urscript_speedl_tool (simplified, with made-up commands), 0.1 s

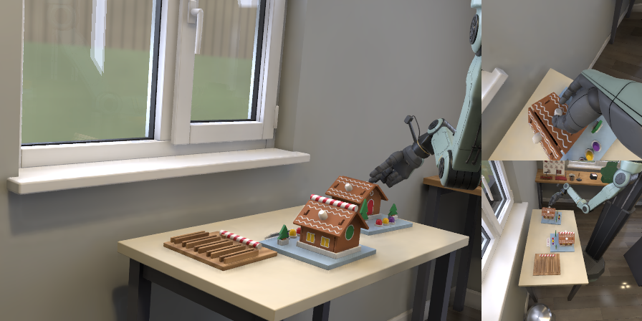R 476 359 2028, -84 52 -17, 18 54 82, 17, tips 19 31 148, 20 82 150, 8 51 85, -14 49 79. Base. Camera 501, 1 17 99, 100 -8 0

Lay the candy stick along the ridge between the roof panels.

speedl(in_tool([0.029, -0.172, -0.009, 0.00, 0.00, 0.00]), a=5)
rq_move(218)
set_thumb([0.000, 0.000, 0.000])
set_index([0.000, 0.000, 0.000])
set_middle([0.000, 0.000, 0.000])
set_ring([0.000, 0.000, 0.000])
set_base([0.000, 0.000, 0.00])
